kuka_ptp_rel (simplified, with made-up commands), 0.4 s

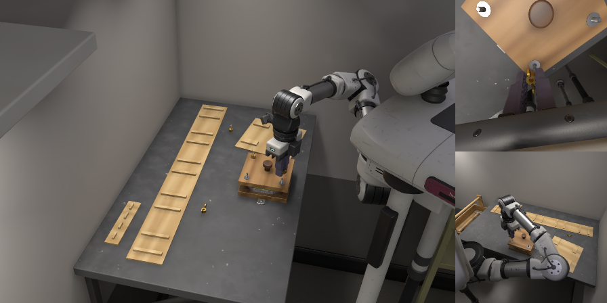R joints 48 104 -58 137 123 -100 89, 485 117 111, 0 0 -100, 14 -99 0, 13. Torso joints 517. Base. Camera -222 960 987, 60 -53 -60, -66 -75 1

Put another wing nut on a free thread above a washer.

PTP_REL {A1 1.26, A2 0.07, A3 0.23, A4 0.51, A5 0.27, A6 0.24, A7 -3.04}
GRIP(0.3)
SET_torso({t1 0.9})
